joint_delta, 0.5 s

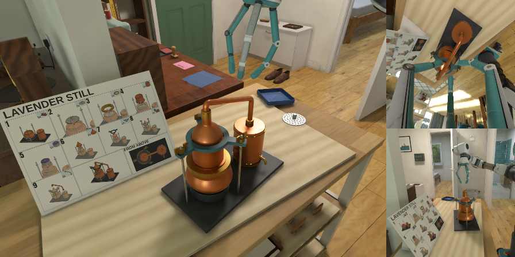R joints 112 51 -79 100 -65 96 55, 483 -114 1095, 0 32 -95, -100 0 0, 46, tips 0 -29 200, 25 14 200, -25 14 200. Torso joints 264. Base. Camera 145 322 1329, 63 -51 -58, -66 -75 -7

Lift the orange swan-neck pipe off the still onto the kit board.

R476504494520482474503501t500500500i500500500m500500500 B500500500
